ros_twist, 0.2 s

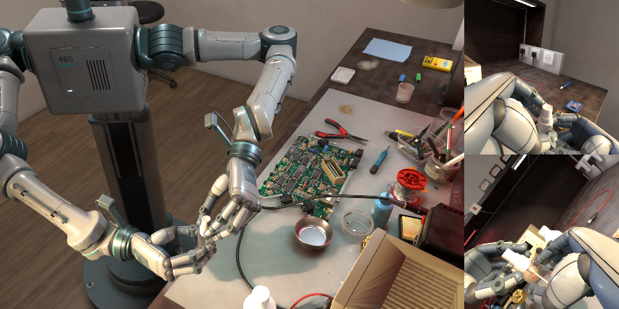R 607 291 110, -28 96 5, 96 29 -1, 24, tips 15 28 122, 24 67 122, 6 66 123, -8 29 65, -17 31 56. L 605 297 147, 41 -65 -64, -91 -37 -20, 28, tips 15 -26 122, 24 -69 123, 6 -69 123, -9 -31 79, -18 -32 70. Camera 1054 306 694, -76 6 -65, 7 100 0

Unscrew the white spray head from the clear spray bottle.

right_twist: {linear: {x: 0.000, y: 0.000, z: 0.000}, angular: {x: 0.00, y: 0.00, z: 0.00}}
right_gripper: {position: 0.009}
right_thumb: {thumb_x: 0.004, thumb_y: 0.015, thumb_z: -0.015}
right_index: {index_x: 0.000, index_y: -0.005, index_z: -0.005}
right_middle: {middle_x: 0.000, middle_y: -0.010, middle_z: -0.005}
right_ring: {ring_x: 0.000, ring_y: 0.000, ring_z: 0.000}
right_little: {little_x: 0.000, little_y: 0.000, little_z: 0.000}
left_twist: {linear: {x: 0.000, y: 0.000, z: 0.000}, angular: {x: 0.00, y: 0.00, z: 0.00}}
left_gripper: {position: 0.017}
left_thumb: {thumb_x: 0.000, thumb_y: 0.000, thumb_z: 0.000}
left_index: {index_x: 0.000, index_y: 0.009, index_z: 0.001}
left_middle: {middle_x: 0.000, middle_y: 0.000, middle_z: 0.000}
left_ring: {ring_x: 0.000, ring_y: 0.000, ring_z: 0.000}
left_little: {little_x: 0.000, little_y: 0.000, little_z: 0.000}
